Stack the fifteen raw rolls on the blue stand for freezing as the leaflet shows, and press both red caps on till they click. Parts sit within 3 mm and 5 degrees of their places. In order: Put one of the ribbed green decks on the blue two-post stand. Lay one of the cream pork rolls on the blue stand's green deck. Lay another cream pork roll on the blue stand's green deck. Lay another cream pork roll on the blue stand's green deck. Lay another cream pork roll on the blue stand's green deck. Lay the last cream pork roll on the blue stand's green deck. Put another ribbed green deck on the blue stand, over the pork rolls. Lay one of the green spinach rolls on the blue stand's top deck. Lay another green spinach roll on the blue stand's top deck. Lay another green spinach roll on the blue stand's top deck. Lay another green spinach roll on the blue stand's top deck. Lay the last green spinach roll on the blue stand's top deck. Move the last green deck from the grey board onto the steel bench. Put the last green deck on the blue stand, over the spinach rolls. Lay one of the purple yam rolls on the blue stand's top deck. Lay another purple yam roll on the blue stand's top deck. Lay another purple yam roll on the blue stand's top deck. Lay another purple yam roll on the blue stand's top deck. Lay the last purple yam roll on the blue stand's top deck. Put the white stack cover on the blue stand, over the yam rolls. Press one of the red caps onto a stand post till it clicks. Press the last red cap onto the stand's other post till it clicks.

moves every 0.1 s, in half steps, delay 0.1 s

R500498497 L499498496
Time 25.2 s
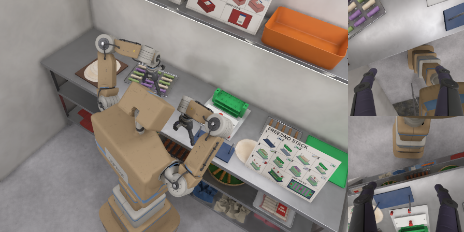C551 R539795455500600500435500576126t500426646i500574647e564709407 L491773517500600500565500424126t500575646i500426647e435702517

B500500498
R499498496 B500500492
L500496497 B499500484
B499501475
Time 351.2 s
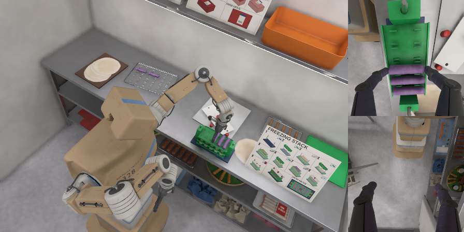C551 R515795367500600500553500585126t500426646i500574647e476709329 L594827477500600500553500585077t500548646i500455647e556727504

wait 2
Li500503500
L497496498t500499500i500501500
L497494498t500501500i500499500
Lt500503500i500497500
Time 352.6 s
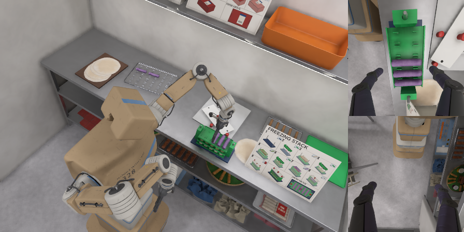C551 R515795367500600500553500585126t500426646i500574647e476709329 L594817477500600500553500585104t500561646i500440647e552722505

L498478499
L498492499
hold
hold
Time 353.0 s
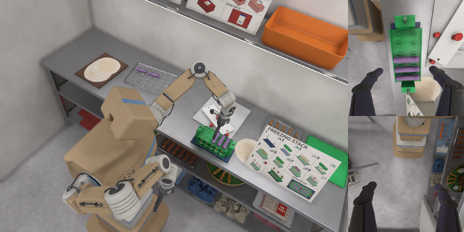C551 R515795367500600500553500585126t500426646i500574647e476709329 L595812477500600500553500585104t500561646i500440647e551719504

L496496500
B495502500
B487505500
B477508500
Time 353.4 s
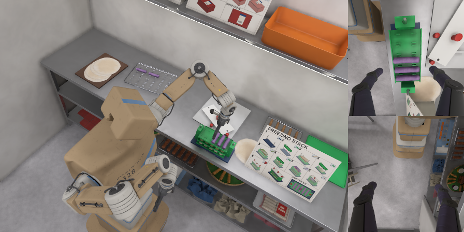C551 R515796368499600500553500585126t500426646i500574647e476709329 L594812477500600500553500585104t500561646i500440647e550719505

B467512500
B458515499
B450518499
B445520500
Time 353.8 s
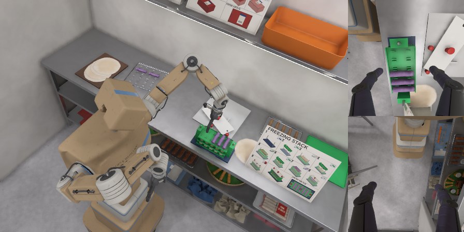C551 R504795381500600500553500585126t500426646i500574647e467709341 L584812490500600500553500585104t500561646i500440647e541719516

B439523500
B437523499
B435524499
B434524500
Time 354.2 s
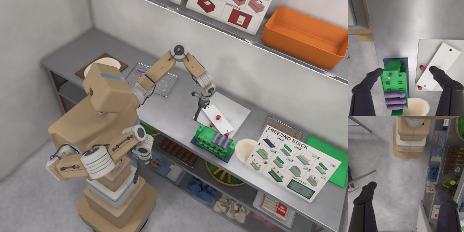C551 R487795402500600500553500585126t500426646i500574647e451709361 L567812512500600500553500585104t500561646i500440647e525719536

B437523500
B439522499
B443521499
B449519500
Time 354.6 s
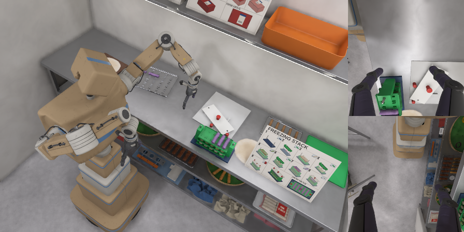C551 R470795424500600500553500585126t500426646i500574647e433709383 L550812534500600500553500585104t500561646i500440647e508719558

B458515500
B465512499
B475509500
B485506500
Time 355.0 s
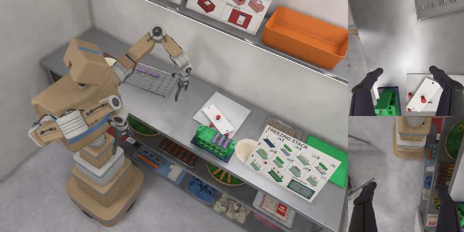C551 R458795438500600500553500585126t500426646i500574647e420709399 L539812548500600500553500585104t500561646i500440647e496719573

hold
hold
hold
hold
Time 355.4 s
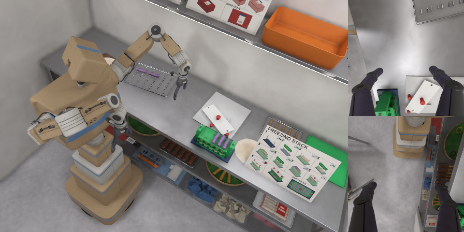C551 R457795440500600500553500585126t500426646i500574647e418709402 L537812549500600500553500585104t500561646i500440647e494719577

hold
L486498520500490500500
L475500539500478500500
L460502565500466500500
